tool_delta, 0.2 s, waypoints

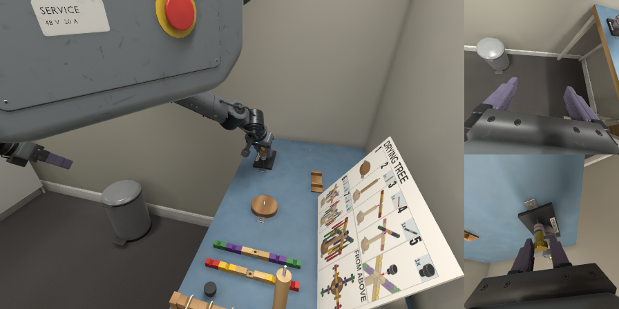R 116 504 841, 26 82 51, -89 0 45, 33. L -564 407 633, 37 77 52, 87 -11 -47, 94. Camera 587, -1 53 85, 100 3 0

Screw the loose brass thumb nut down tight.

R499500500496516493500 L500500500
